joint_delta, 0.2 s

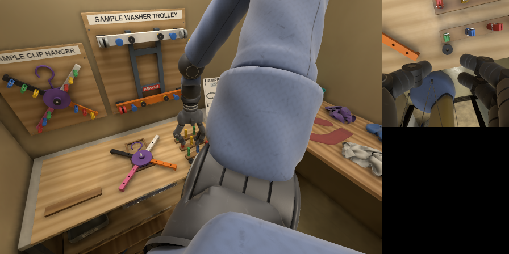R joints 5 137 -54 135 -28 8 -99, 308 -681 987, 1 -1 -100, -84 -54 -1, 40, tips 0 -32 176, 15 30 178, -15 31 178. Torso joints 722. Base. Head -70 37. Camera 95 -105 1550, 27 -74 -62, -94 -34 0

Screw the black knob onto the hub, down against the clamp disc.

R499500502501499499501501t500500500i500500500m500501500 B506499459 E500500
